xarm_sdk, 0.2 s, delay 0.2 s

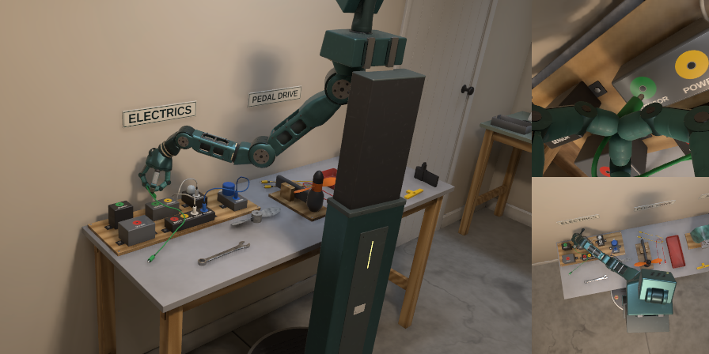R 434 489 912, -1 27 -96, -83 -54 -14, 1, tips 0 -10 137, 6 3 134, -9 5 137. Base. Camera -1202 1118 1773, 76 -51 -41, -52 -85 9
arm.set_servo_cartesian([434.1, 489.4, 911.8, -172.0, 13.2, -55.2])
arm.set_gripper_position(8)
arm.move_thumb(0.0, -9.9, 137.1)
arm.move_index(5.6, 3.2, 134.3)
arm.move_middle(-9.3, 5.3, 137.1)
base.move(0.0, 0.0, 0.0)

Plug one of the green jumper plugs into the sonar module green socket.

arm.set_servo_cartesian([432.8, 490.9, 893.4, -171.9, 13.3, -55.2])
arm.set_gripper_position(0)
arm.move_thumb(0.0, -2.8, 132.2)
arm.move_index(1.2, 0.8, 131.3)
arm.move_middle(-1.8, 0.9, 131.6)
